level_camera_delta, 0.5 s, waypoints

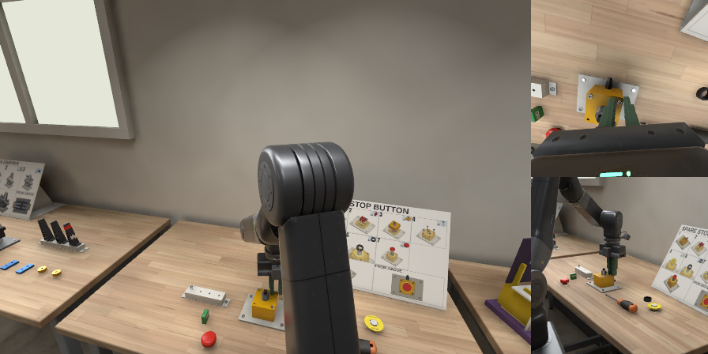R 33 571 579, 0 100 0, 100 0 5, 14. Base. Camera 639, 0 34 94, 100 0 0

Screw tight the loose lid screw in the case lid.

R500500500500523500486 B500500500
